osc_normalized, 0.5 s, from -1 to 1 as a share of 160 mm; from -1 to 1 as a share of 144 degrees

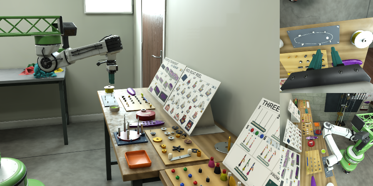R 742 210 126, 0 -1 -100, 6 100 -1, 32. Base. Camera 267 -1594 564, 34 90 -27, 93 -36 -1

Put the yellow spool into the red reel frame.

[0.114, 0.766, -0.146, 0.001, 0.001, 0.006, 0.31, 0.000, 0.000, 0.000]
